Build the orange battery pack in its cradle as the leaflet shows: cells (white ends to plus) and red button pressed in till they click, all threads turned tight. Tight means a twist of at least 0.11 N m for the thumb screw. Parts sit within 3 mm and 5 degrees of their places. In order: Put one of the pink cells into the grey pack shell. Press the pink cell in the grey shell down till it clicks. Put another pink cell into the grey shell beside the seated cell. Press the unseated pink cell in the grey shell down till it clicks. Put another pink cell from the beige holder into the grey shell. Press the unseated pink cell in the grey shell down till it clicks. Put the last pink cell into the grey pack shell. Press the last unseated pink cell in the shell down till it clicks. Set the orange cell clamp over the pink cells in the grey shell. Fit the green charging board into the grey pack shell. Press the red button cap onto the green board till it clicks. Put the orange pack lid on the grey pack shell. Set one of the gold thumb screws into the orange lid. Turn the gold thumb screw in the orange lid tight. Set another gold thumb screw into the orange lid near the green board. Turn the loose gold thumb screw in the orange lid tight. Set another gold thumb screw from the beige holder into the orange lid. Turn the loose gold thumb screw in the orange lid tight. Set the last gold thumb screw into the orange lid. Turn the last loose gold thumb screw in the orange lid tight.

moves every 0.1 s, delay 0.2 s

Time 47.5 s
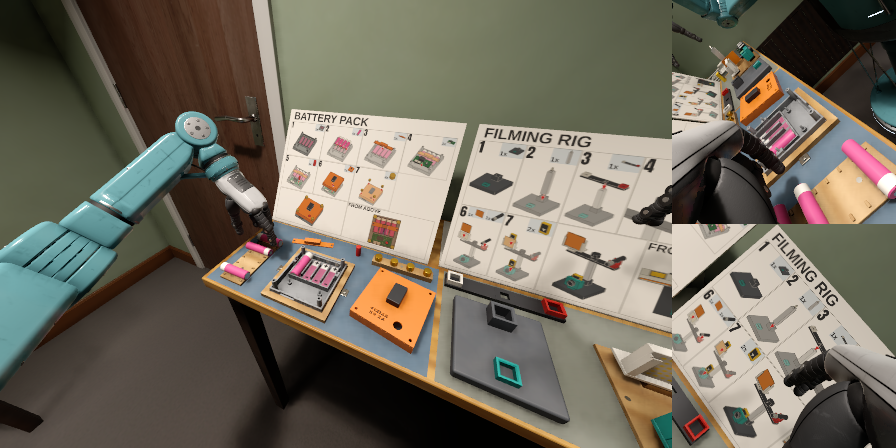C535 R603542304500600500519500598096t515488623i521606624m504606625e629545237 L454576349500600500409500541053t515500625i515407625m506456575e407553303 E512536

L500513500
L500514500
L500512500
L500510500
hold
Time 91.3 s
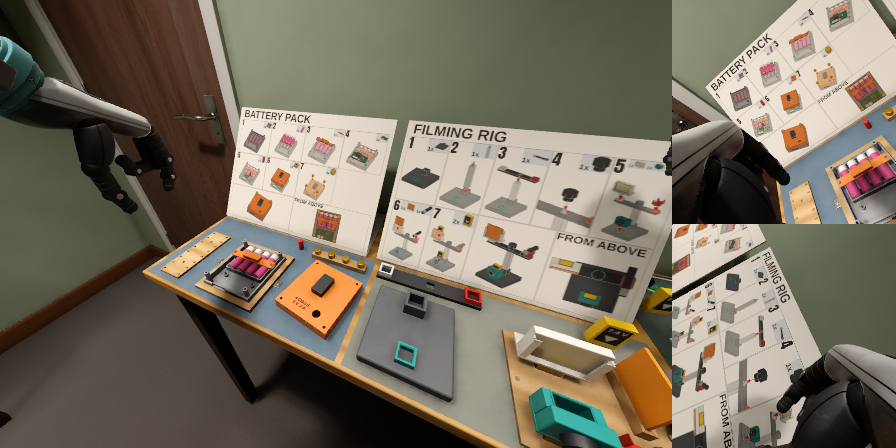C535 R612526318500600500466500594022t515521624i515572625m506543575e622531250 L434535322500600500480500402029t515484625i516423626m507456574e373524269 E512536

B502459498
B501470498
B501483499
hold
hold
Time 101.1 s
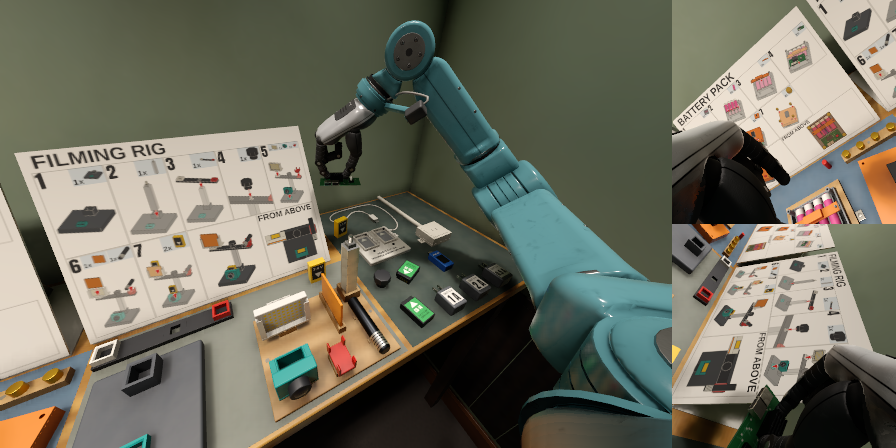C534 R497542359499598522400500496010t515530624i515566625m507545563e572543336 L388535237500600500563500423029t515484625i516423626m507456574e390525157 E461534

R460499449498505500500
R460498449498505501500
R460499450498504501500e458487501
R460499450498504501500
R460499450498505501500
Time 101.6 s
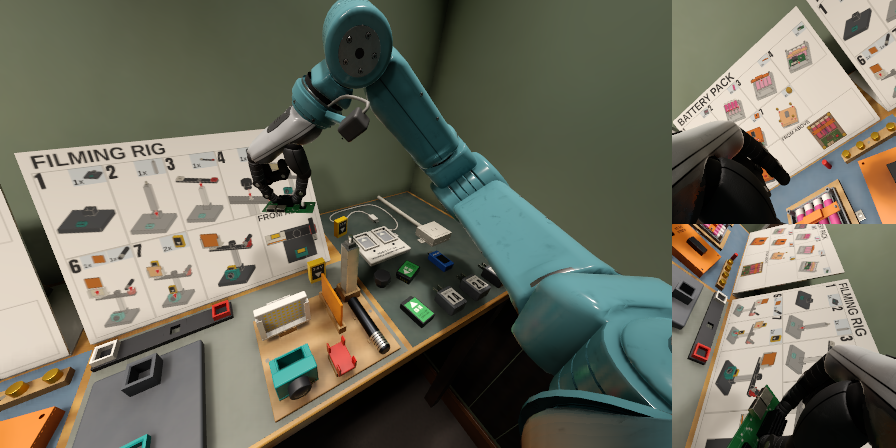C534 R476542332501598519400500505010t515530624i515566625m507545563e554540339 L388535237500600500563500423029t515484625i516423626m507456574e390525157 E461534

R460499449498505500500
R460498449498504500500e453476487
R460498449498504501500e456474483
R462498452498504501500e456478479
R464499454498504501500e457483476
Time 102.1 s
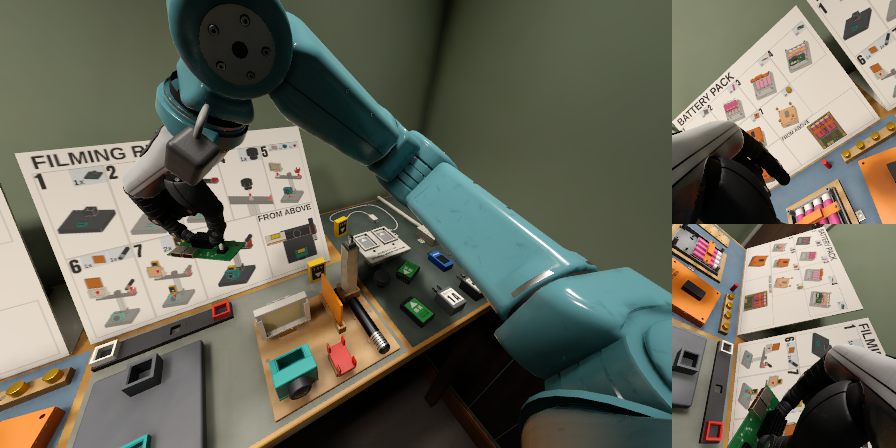C534 R455541305503599516401501513010t515530624i515566625m507545563e528531335 L388536237500600500563500423029t515484625i516423626m507456574e390525157 E461534

R470499462499504501500e469480478
R478499472e481479482
R488499484499501501500e492484489
R495500494e499492496
Re502497500
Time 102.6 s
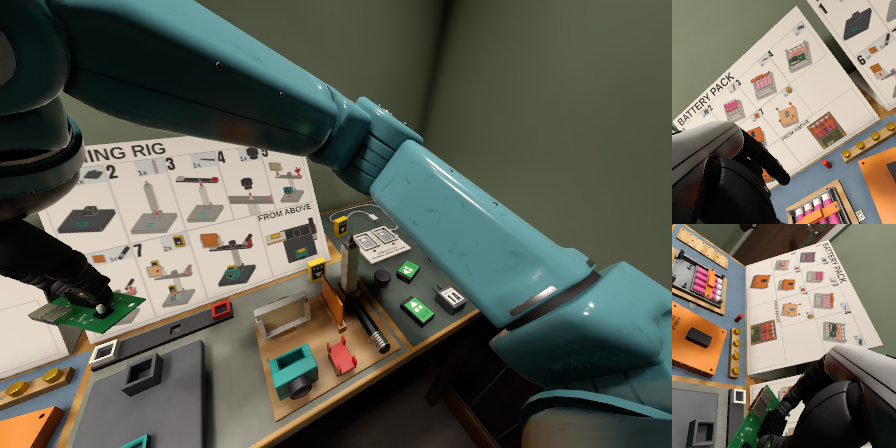C534 R440541285503599514402501519010t515530624i515566625m507545563e510520324 L388535237500600500563500423029t515484625i516423626m507456574e390525157 E461534

hold
hold
B500503500
B500510500
B500521500
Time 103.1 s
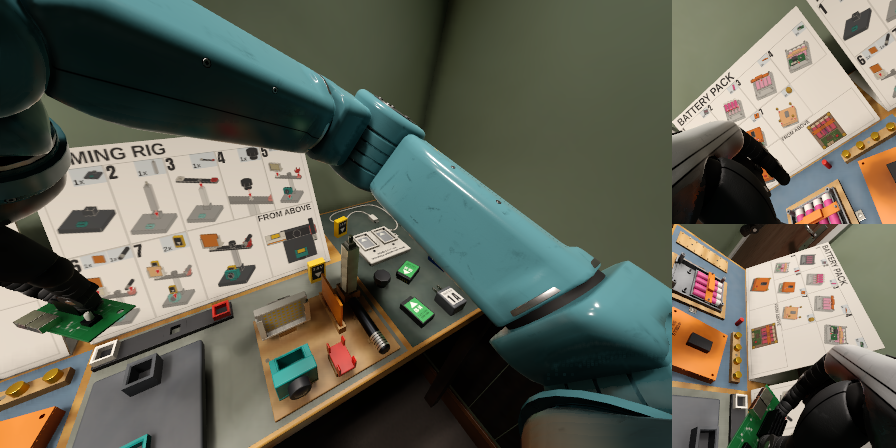C534 R439541285503599513402500519010t515530624i515566625m507545563e510518323 L387536237500600500563500423029t515484625i516423626m507456574e390525157 E461534

B501532500
B501541500
R499500499 B501549500
B501556500
B502561501
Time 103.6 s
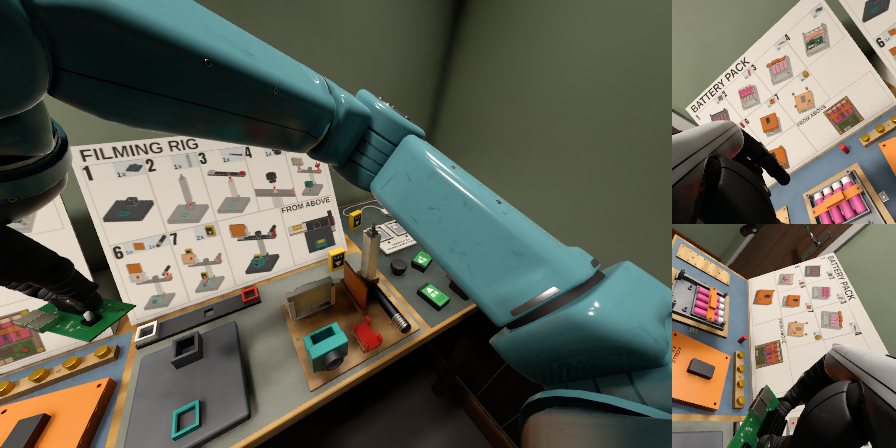C534 R439541285503599513402500519010t515530624i515566625m507545563e512518325 L387536237500600500563500423029t515484625i516423626m507456574e392525159 E461534

B502565501
B502566500
B501566500
B501564500
B501560500
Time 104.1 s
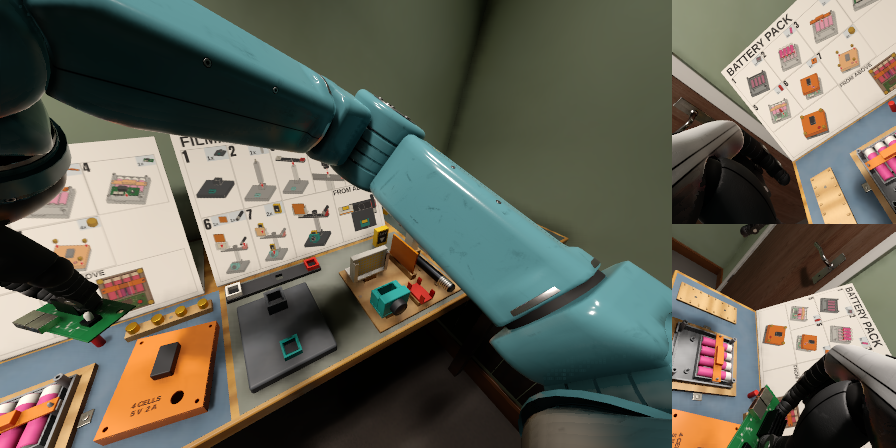C534 R439541284503599513402500519010t515530624i515566625m507545563e513518325 L388536237500600500563500423029t515484625i516423626m507456574e393525160 E461534

B501554500
B501547500
B501539500
B501530500
B501520500
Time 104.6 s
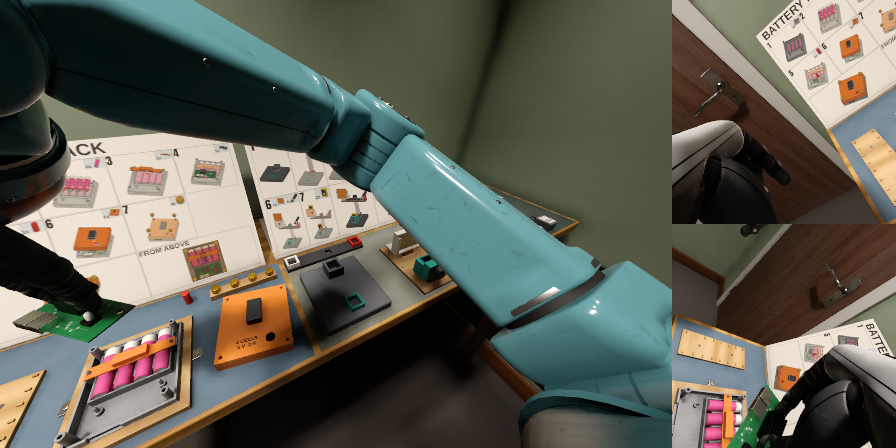C534 R439541284503599514402500519010t515530624i515566625m507545563e512518324 L388536237500600500563500423029t515484625i516423626m507456574e392525159 E461534

B500509500
hold
hold
hold
hold
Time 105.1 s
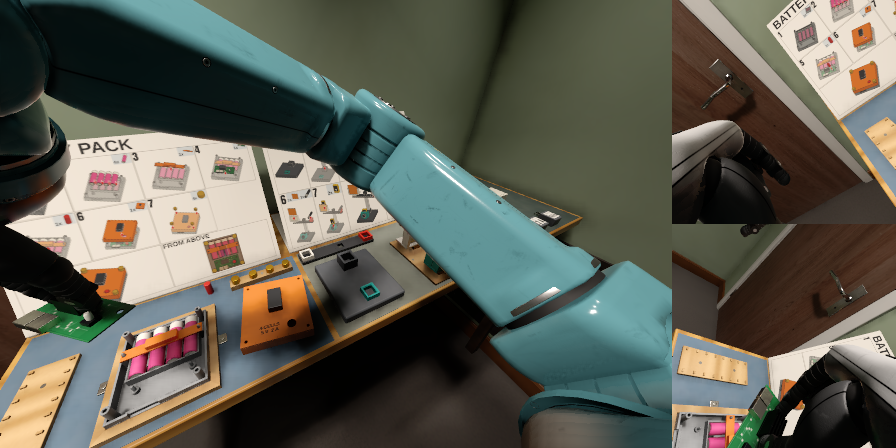C534 R439541284503599513402500519010t515530624i515566625m507545563e509518323 L387536237500600500563500423029t515484625i516423626m507456574e390525157 E461534

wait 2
E505503
E527513
E558527
E587541
E599547
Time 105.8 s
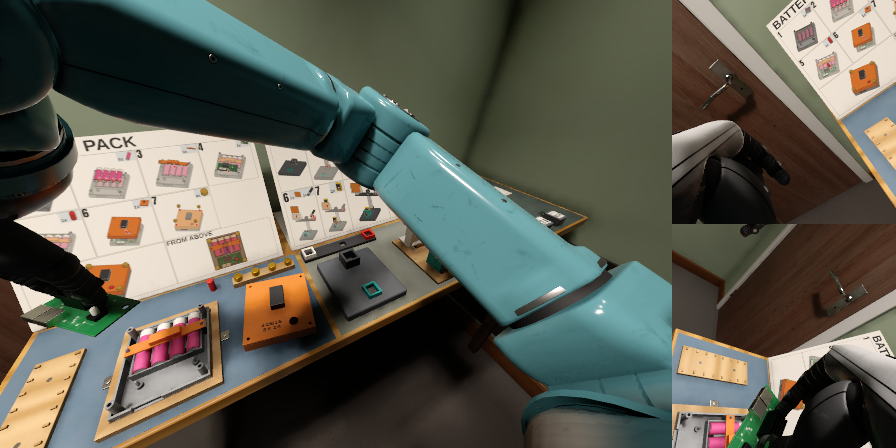C535 R441541286503599513403500522010t515530624i515566625m507545563e512517323 L388535241500600500561500421029t515484625i516423626m507456574e388524161 E463535

E590543
E562529
hold
hold
hold
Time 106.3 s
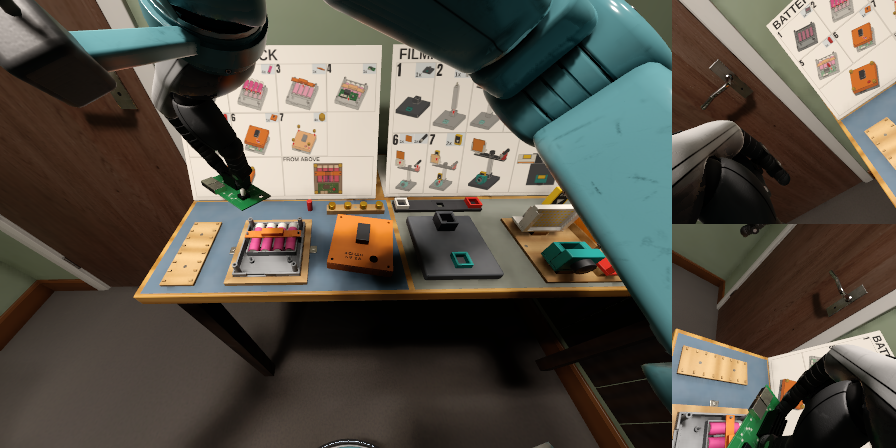C546 R468537308508599511420500560010t515530624i515566625m507545563e549514311 L402532288500600500523500403029t515484625i516423626m507456574e369521215 E487547

hold
hold
hold
R500511500501493499500
R499525499502486498500
R499541500504476498500
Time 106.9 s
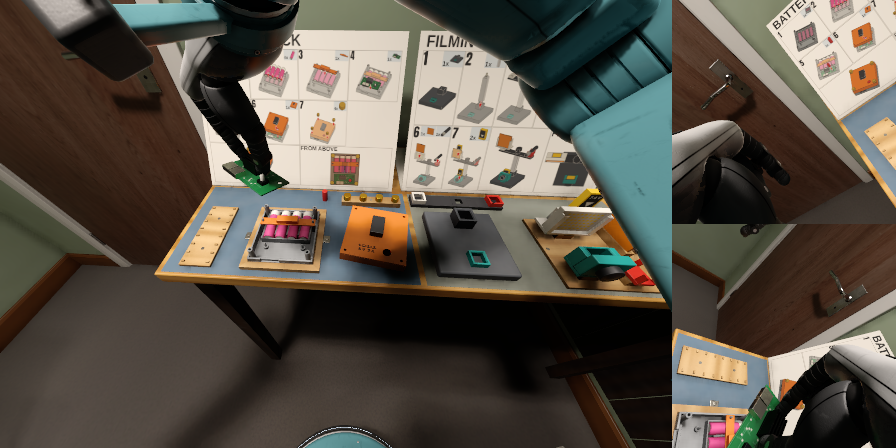C548 R474537310509599511424500565010t515530624i515566625m507545563e555513308 L406531295500600500516500401029t515484625i516423626m507456574e368520225 E491549

R499552500506469497500
R499558499506466497500
R499556498506468498500e520540503
R500543499505477500500
R500528500503486500500
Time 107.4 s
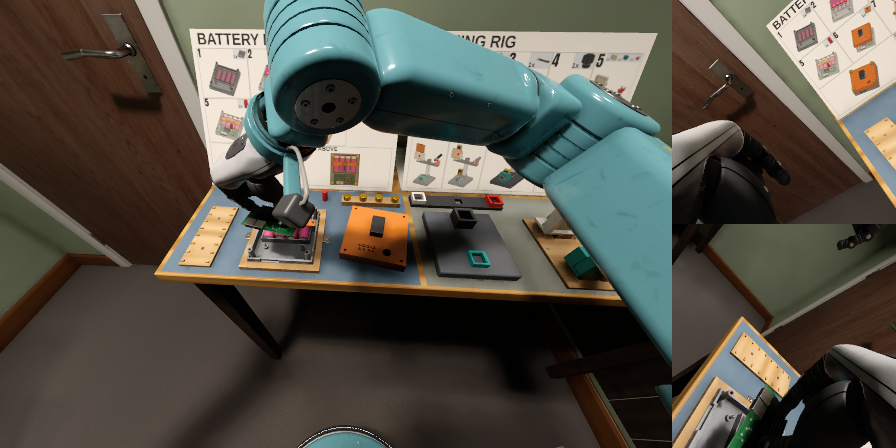C548 R473561310506597523402500522010t515530624i515566625m507545563e561530312 L406531295500600500516500401029t515484625i516423626m507456574e368520225 E491549

R500514500
R500505500500498500500
hold
hold
hold
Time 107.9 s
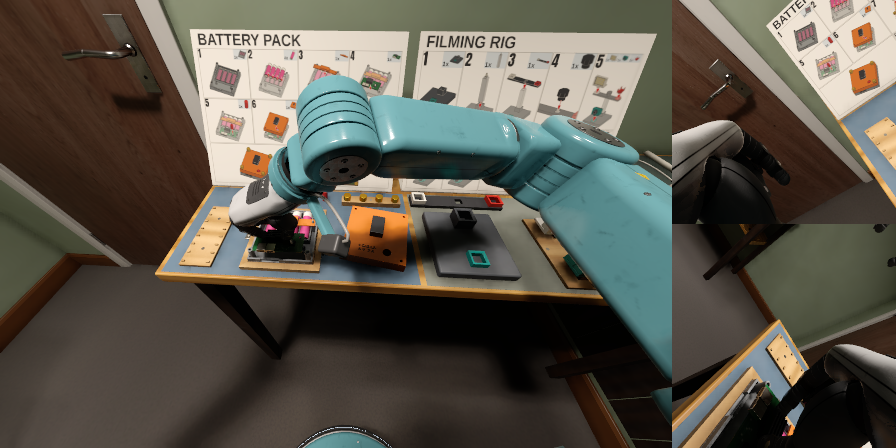C548 R473572310501596528400500503010t515530624i515566625m507545563e566540312 L406531296500600500516500401029t515484625i516423626m507456574e368520225 E491549

R500501500
R501502501499501500500
R501504500
R500505500
R500505500
R500505500
R500505500
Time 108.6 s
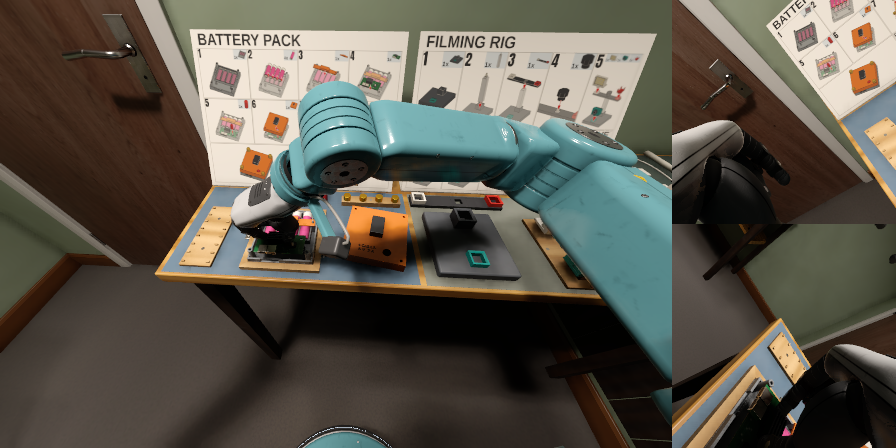C548 R473573310501596527400500504010t515530624i515566625m507545563e566541312 L406531296500600500516500401029t515484625i516423626m507456574e368520225 E491549

R500505500
R500504500
R500504500
R500505500
R500505500
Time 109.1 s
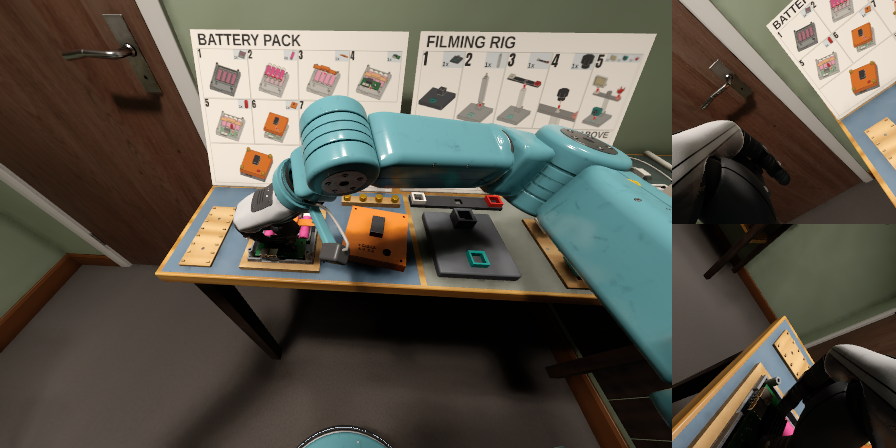C548 R473576311501596527400500504010t515530624i515566625m507545563e567542312 L406531296500600500516500401029t515484625i516423626m507456574e368520225 E491549

R500505500
R500505500
R500505500
R500505500
hold
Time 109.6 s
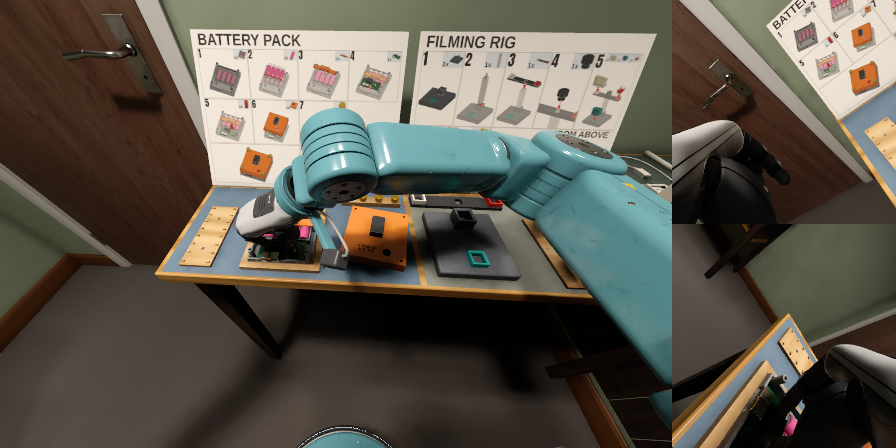C548 R473578311501596527400500504010t515530624i515566625m507545563e567544312 L406531296500600500516500401029t515484625i516423626m507456574e368520225 E491549

hold
R500500500
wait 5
Rt500507498i501494498
Rt500501500i500499500
Rt500499500i500501500
Rt500498500i500501500
Rt500498500i500502500
Rt500498500
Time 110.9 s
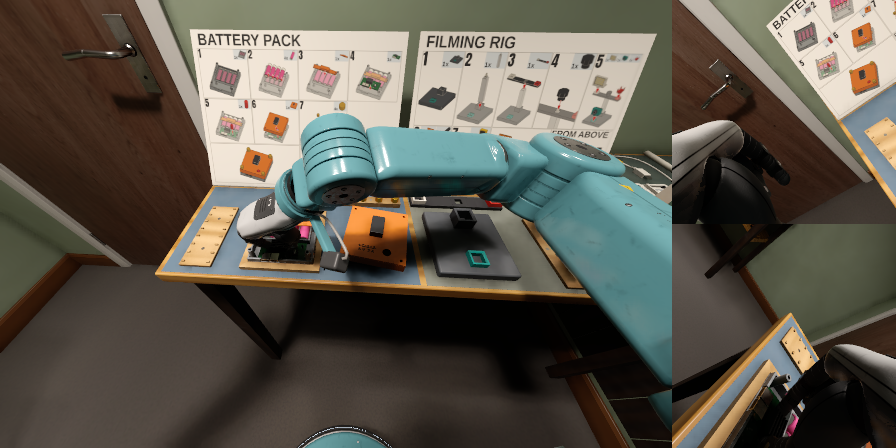C548 R473579310501596527400500504012t515529624i515567625m507545563e567544312 L406531296500600500516500401029t515484625i516423626m507456574e368520225 E491549

hold
Rt500497500m500499504
R501495500m500499506
R501485500i500501500m500500506
R501474503499500500500t501500500i500500501m500500508
R503465507497500500500t501505499i501497499
R509463519494501500500t500501500i500499500
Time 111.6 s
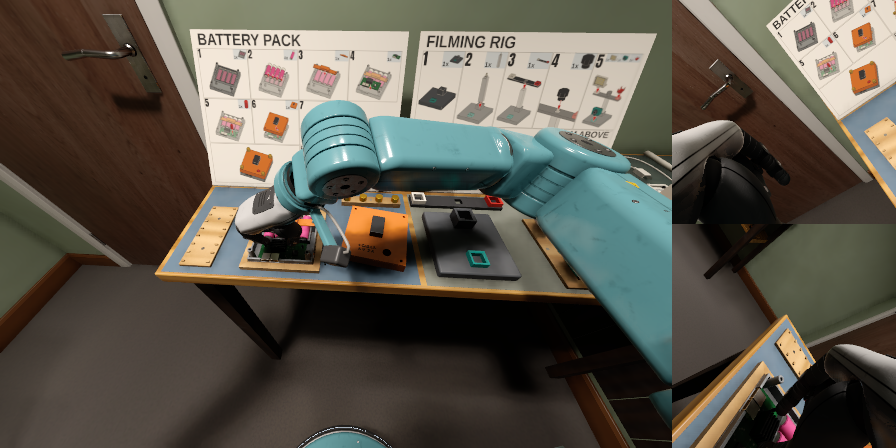C548 R474575311501596527400500504017t515524624i515569625m507544569e567543312 L406531296500600500516500401029t515484625i516423626m507456574e368520225 E491549

R519470537492502500500t500501500i500497499
R526482551490502501500t500505499i500494499m500500499
R529493557491502501500t500500501i500500501m499500500
R529504556491502501500t500501500i500500501
R526516550491502500500t500505499i500496499m500500499
